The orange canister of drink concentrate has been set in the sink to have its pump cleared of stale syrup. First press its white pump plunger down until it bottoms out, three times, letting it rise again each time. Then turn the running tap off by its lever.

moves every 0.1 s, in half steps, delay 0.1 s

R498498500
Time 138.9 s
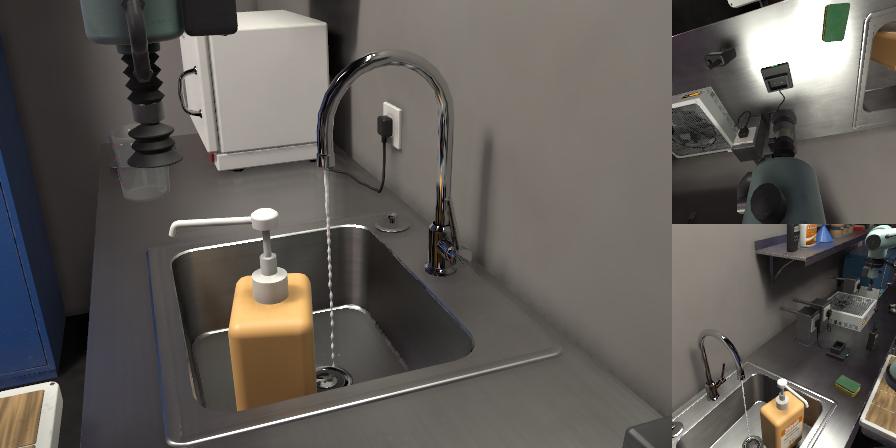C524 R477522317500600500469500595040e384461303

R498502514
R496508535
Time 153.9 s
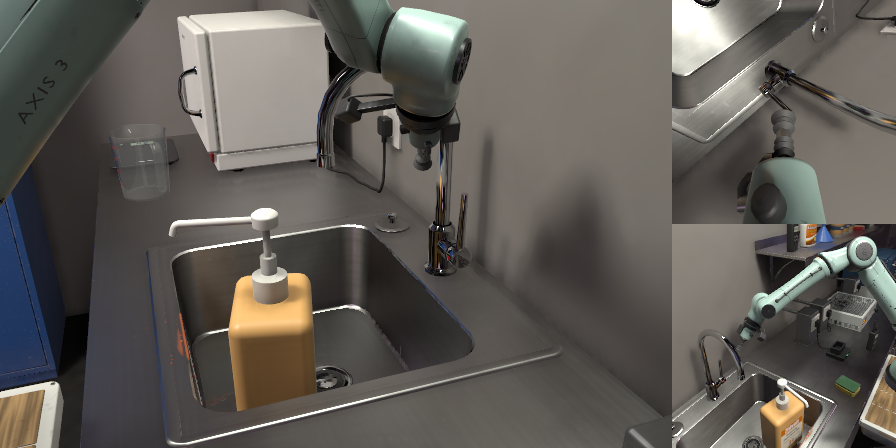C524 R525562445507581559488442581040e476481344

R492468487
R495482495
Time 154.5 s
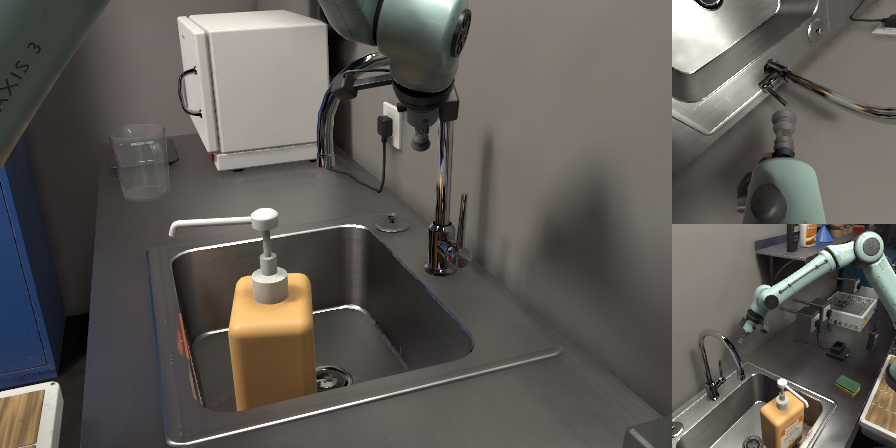C524 R524558444507581558488443581040e475479341

hold
hold
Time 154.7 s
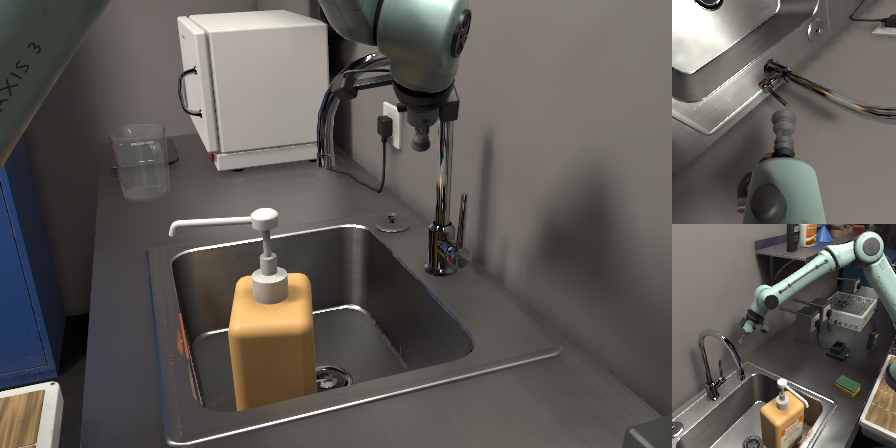C524 R524558444507581558488443581040e475479341

hold
hold
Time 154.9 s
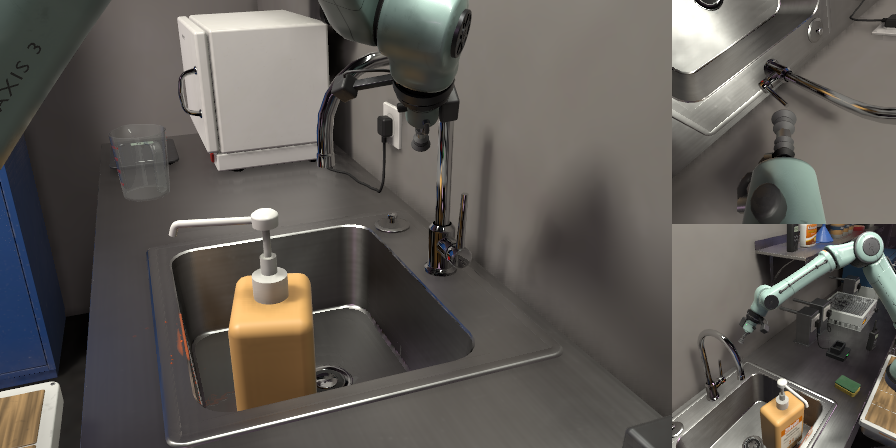C524 R524558444507581558488443581040e475479341

hold
hold
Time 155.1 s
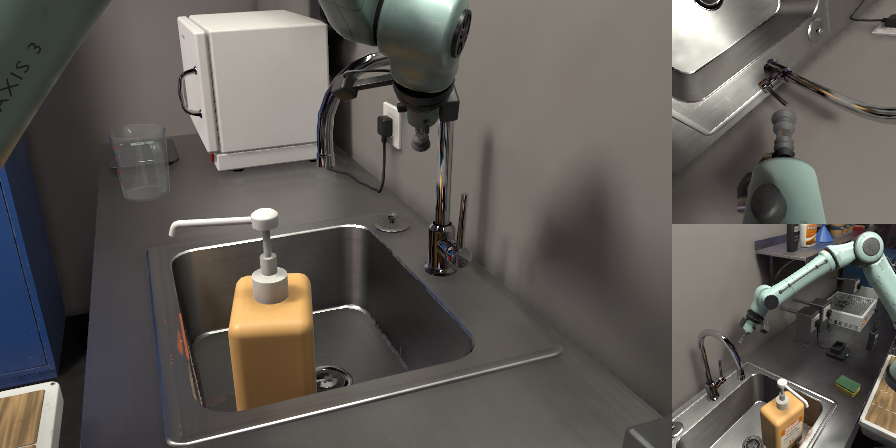C524 R524558444507581558488443581040e475479341

hold
hold
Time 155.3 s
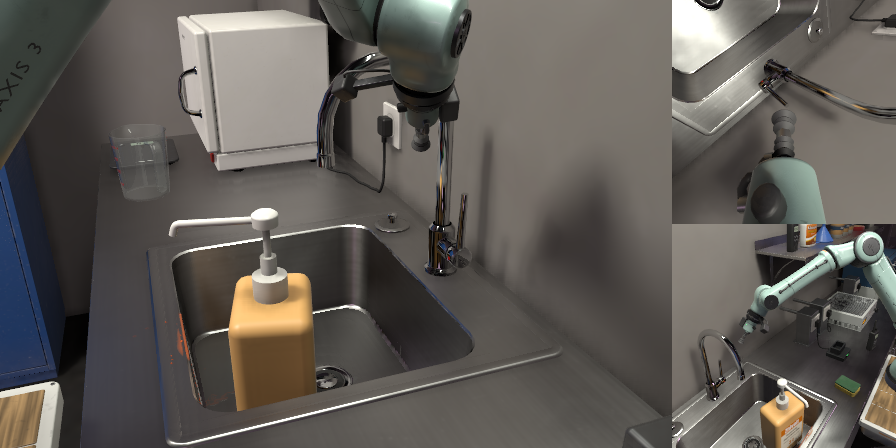C524 R524558444507581558488443581040e475479342

hold
hold
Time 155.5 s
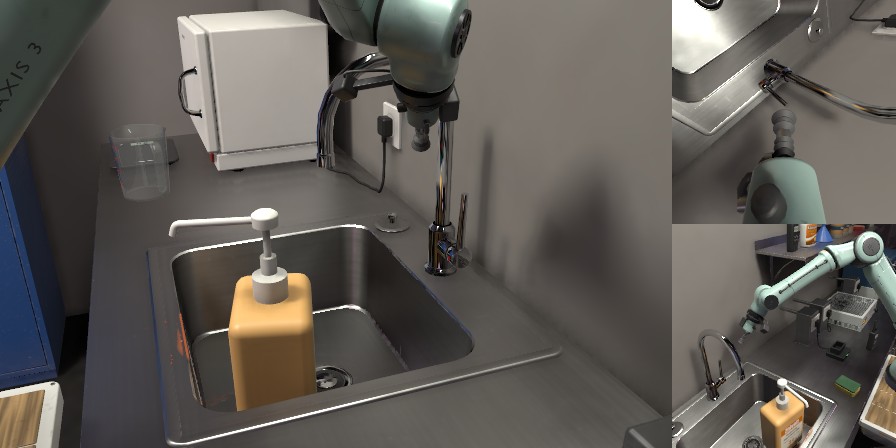C524 R524558444507581558488443581040e475479342

hold
hold
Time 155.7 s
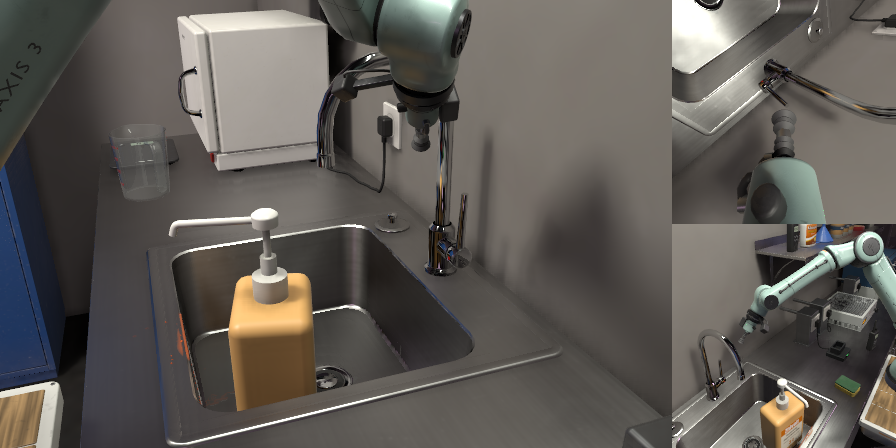C524 R524558444507581558488443581040e475479342

hold
hold
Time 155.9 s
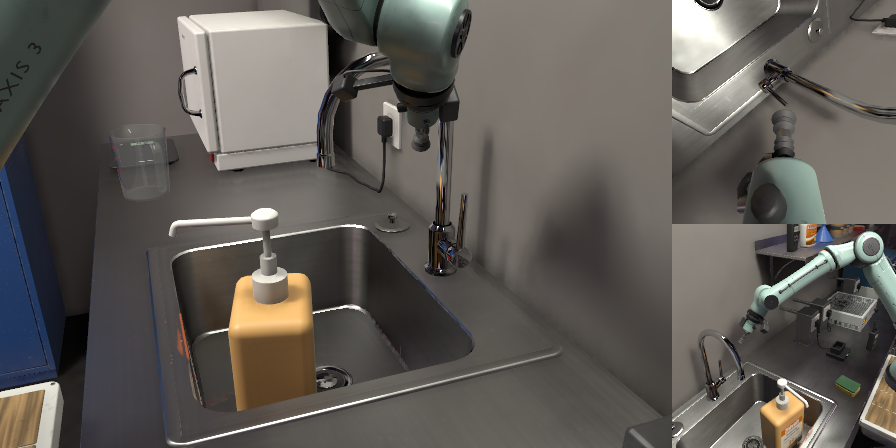C524 R524558444507581558488443581040e475479342

done
